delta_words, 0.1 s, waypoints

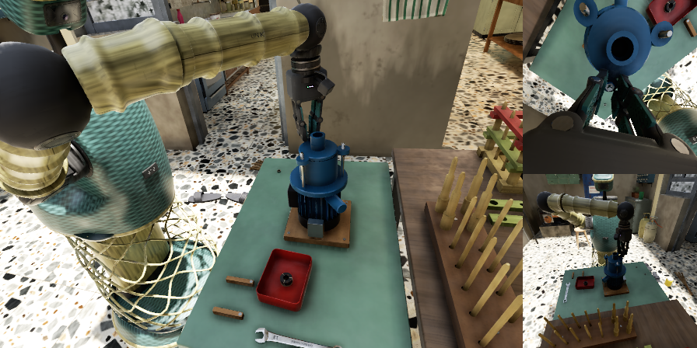R 75 330 649, 0 100 0, -98 0 -20, 18. Camera 597, -7 57 82, 99 13 0

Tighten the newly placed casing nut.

R down 1 near 1 ccw 27
